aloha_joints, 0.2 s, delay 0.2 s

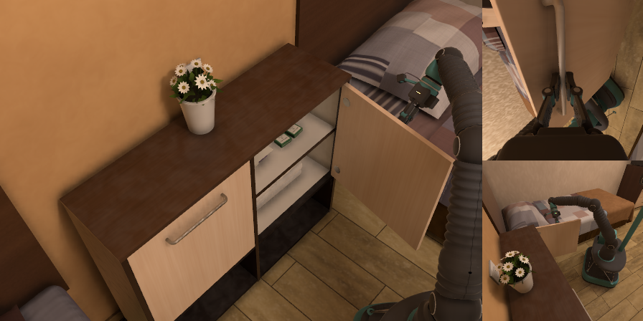R joints 97 30 72 33 109 -40, 114 -524 178, 57 41 -71, -58 -41 -71, 9. Torso joints 81. Camera 550 558 1263, 4 -66 -75, -100 1 -5
[1.699, 0.517, 1.250, 0.581, 1.911, -0.700, 0.10, 0.081]

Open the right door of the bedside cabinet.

[1.699, 0.517, 1.250, 0.581, 1.911, -0.700, 0.26, 0.081]
